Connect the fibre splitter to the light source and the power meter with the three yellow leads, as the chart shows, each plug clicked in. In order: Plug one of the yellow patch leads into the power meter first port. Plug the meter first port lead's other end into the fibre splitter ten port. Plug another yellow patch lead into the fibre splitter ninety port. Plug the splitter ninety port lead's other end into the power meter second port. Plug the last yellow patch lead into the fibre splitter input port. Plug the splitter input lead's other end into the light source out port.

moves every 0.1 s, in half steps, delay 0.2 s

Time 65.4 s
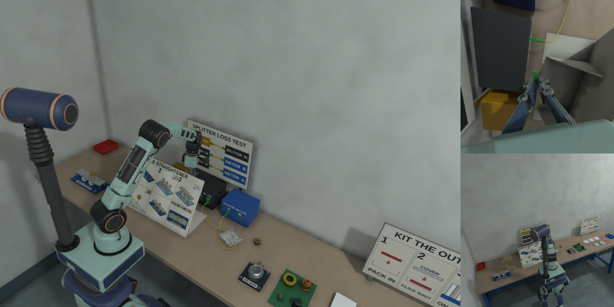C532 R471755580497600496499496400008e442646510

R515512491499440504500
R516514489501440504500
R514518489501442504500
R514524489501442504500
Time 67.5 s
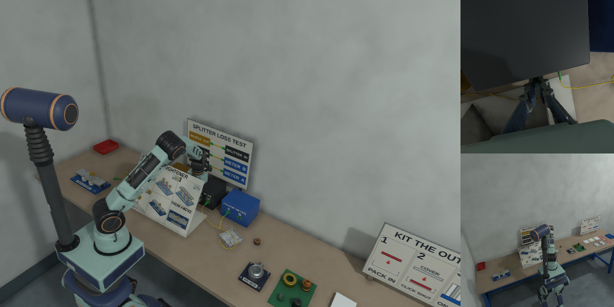C532 R479778576501600502585500447008e457655508

R503500506502500500500
hold
hold
R509500513
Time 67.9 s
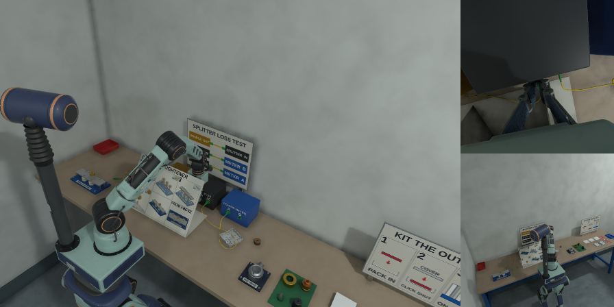C532 R479779576501600503585500447008e457655508

R514500522
R517500527
R518502531
R515502524
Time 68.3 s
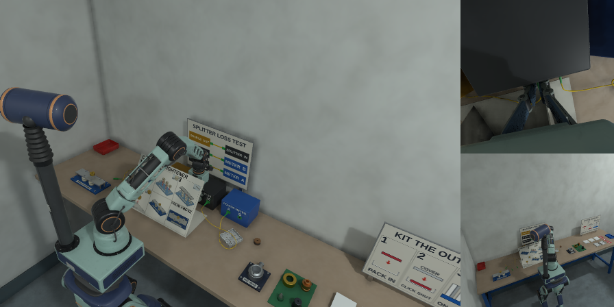C532 R481778578501600501585500447008e458657509

R512502520
R509502513
R503502506
R500500502
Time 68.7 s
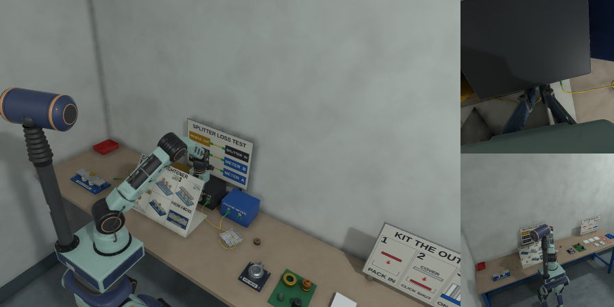C532 R481779578500600501585500447008e458658510

R500500498
hold
hold
hold
